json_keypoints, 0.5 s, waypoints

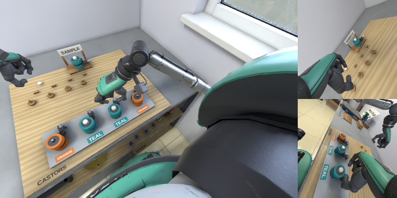R 373 -91 103, 0 1 -100, 34 94 1, 16, tips 17 25 107, 17 68 108, 7 43 68, -10 41 59, -22 39 54. L 605 128 142, 0 0 -100, -89 45 0, 16, tips 17 -25 106, 17 -68 108, 7 -43 74, -10 -40 66, -21 -39 59. Base. Camera 116 -44 498, 41 -37 -84, -57 -82 7
{"right": {"points": [372.4, -92.7, 223.3, 366.7, -108.3, 103.1, 378.8, -74.6, 103.5], "thumb": [17.3, 25.2, 106.6], "index": [17.0, 68.4, 107.9], "middle": [6.5, 43.4, 68.2], "ring": [-10.2, 41.2, 59.4], "little": [-21.6, 39.2, 54.3]}, "left": {"points": [605.3, 128.4, 262.2, 589.0, 136.3, 142.3, 620.7, 120.2, 142.2], "thumb": [16.7, -25.2, 106.5], "index": [17.3, -68.3, 107.5], "middle": [6.5, -43.1, 73.9], "ring": [-9.5, -40.2, 65.9], "little": [-21.2, -39.0, 59.4]}, "base": [0.0, 0.0, 0.000]}

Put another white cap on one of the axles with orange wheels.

{"right": {"points": [473.7, -188.4, 271.8, 464.7, -202.8, 151.6, 484.6, -172.8, 151.9], "thumb": [17.2, 24.6, 106.5], "index": [17.0, 69.4, 107.8], "middle": [6.5, 43.8, 74.1], "ring": [-10.0, 40.0, 65.6], "little": [-20.9, 39.1, 59.6]}, "left": {"points": [704.5, 149.5, 183.4, 687.6, 149.8, 63.3, 723.1, 149.9, 63.5], "thumb": [16.7, -25.3, 106.4], "index": [17.0, -69.1, 107.3], "middle": [6.5, -43.4, 73.5], "ring": [-9.6, -40.0, 65.7], "little": [-20.9, -38.9, 59.1]}, "base": [-0.1, 0.1, 0.000]}
